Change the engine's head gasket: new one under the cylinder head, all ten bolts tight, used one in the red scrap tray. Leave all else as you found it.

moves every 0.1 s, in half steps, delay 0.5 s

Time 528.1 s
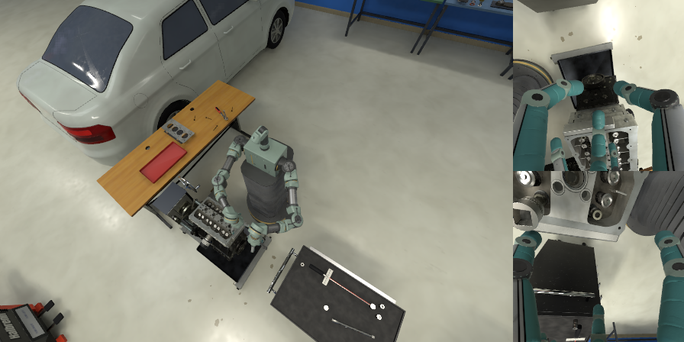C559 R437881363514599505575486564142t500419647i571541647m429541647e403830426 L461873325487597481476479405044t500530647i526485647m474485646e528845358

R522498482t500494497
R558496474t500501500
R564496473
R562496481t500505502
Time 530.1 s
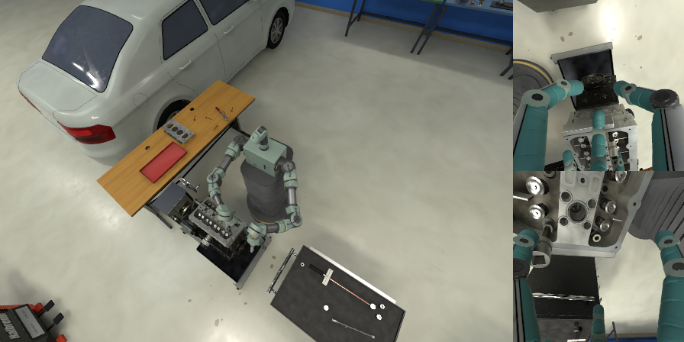C559 R427881365514599505576486564142t500414645i571541647m429541647e396829429 L460873325488597482476479405044t500530647i526485647m474485646e527845358

R439496536t500498499
R432496527t500494497
R427496516t500487496
R446496504t500483494
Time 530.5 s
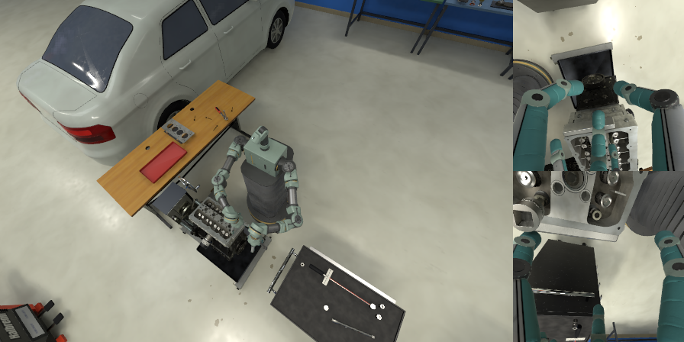C559 R436881363513599505575486564142t500420647i571541647m429541647e400830427 L461873325487597481476479405044t500530647i526485647m474485646e528845358

R476496501t500494497
Rt500501500
hold
hold
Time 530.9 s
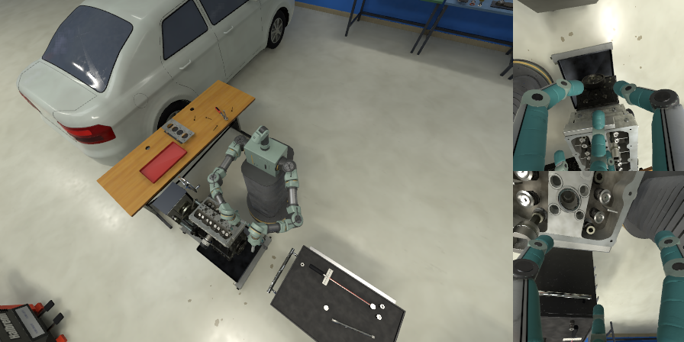C559 R429880368514599505574486565140t500430651i571541647m429541647e393830430 L461873325487597481476479405044t500530647i526485647m474485646e528845358

hold
hold
R496500504
R496498504
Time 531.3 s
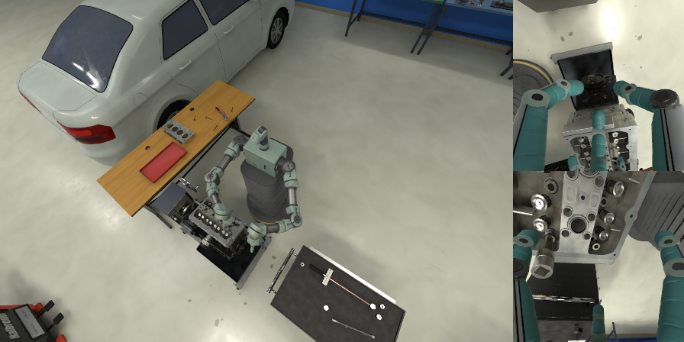C559 R421880368514599505575486564142t500416645i571541647m429541647e390830432 L460873325488597482476479405044t500530647i526485647m474485646e527845358

hold
hold
hold
hold
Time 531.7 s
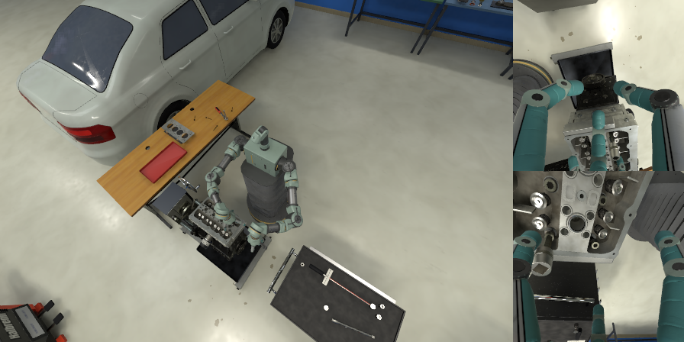C559 R422880368514599505575486564142t500417646i571541647m429541647e390830432 L460873325487597481476479405044t500530647i526485647m474485646e528845358

R525498493
R548500483
R566500473
R561500471
R564498481t500503501
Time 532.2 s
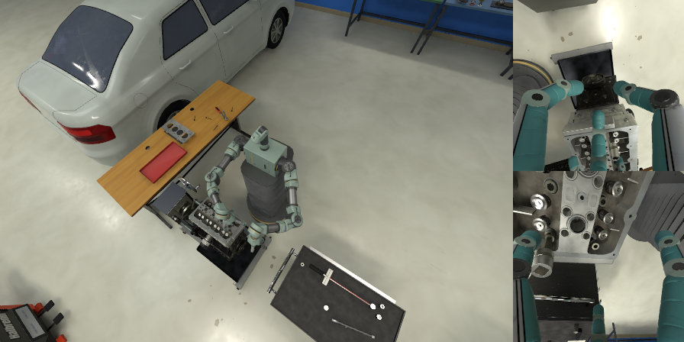C559 R421880368514599505575486564142t500417646i571541647m429541647e390830432 L460873325487597481476479405044t500530647i526485647m474485646e528845358

R564500493t500509504
R528500513t500513506
R479498526e469500515
R443496534t500501500
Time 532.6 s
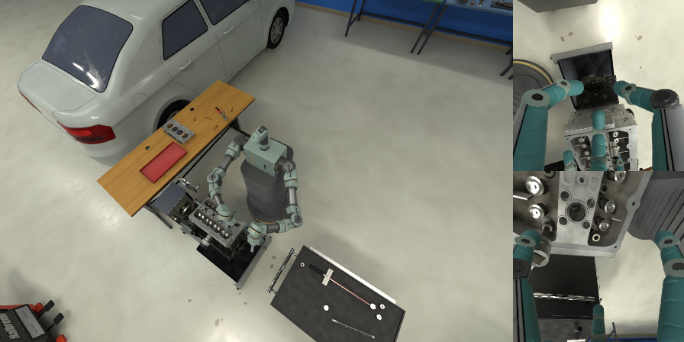C559 R427881366513599505576486564142t500415645i571541647m429541647e395830429 L460873325487597481476479405044t500530647i526485647m474485646e528845358

R437496535t500498499
R430496527t500494498
R431496513t500487496
R467498493t500483494
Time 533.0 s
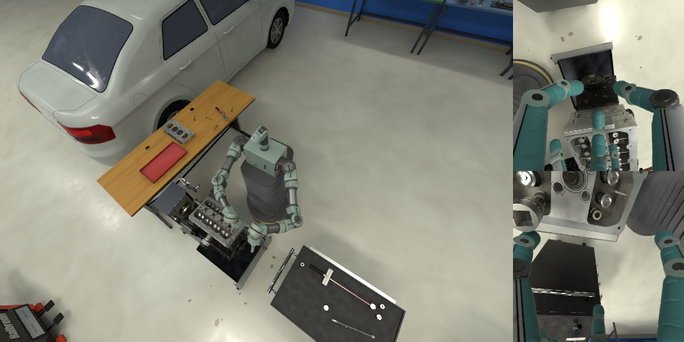C559 R436881363513599505575486564142t500420647i571541647m429541647e400830427 L461873325487597481476479405044t500530647i526485647m474485646e528845358

R522498482t500493497
R558498474t500501500
R564496475
R563498483t500505502
